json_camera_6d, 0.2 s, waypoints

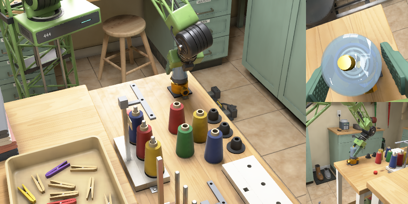R 93 -118 1564, -14 30 94, 96 -20 20, 72. Base. Camera 930, -4 -80 -60
{"arm": {"position": [0.093, -0.118, 1.564], "rotation": [-0.251, -0.933, 0.259, 0.958, -0.201, 0.205], "gripper": 0.072}, "base": [0.000, 0.000, 0.000]}

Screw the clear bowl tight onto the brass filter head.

{"arm": {"position": [0.093, -0.119, 1.561], "rotation": [-0.271, -0.878, 0.395, 0.958, -0.204, 0.203], "gripper": 0.072}, "base": [0.000, 0.000, 0.000]}
